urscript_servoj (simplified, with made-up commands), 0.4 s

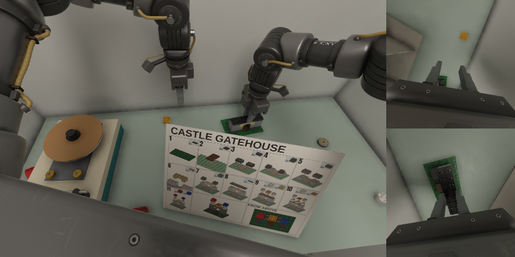R joints 95 6 -114 72 -68 12 42, 588 -93 87, 0 0 -100, -90 -44 0, 24. L joints 110 19 -113 97 -71 17 96, 538 160 195, 0 0 -100, 94 33 0, 42. Torso joints 741. Base. Camera 119 16 626, 56 13 -82, 23 -97 0
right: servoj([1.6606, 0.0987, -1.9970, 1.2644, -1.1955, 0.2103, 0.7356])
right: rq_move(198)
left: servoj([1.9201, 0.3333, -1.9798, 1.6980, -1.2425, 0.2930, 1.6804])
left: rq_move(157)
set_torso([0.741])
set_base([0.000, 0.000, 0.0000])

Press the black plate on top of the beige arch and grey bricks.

right: servoj([1.6216, 0.0830, -2.0166, 1.2158, -1.1715, 0.2025, 0.7094])
right: rq_move(254)
left: servoj([1.9161, 0.3266, -1.9850, 1.6757, -1.2418, 0.3003, 1.6650])
set_torso([0.740])
set_base([0.000, 0.000, -0.0001])
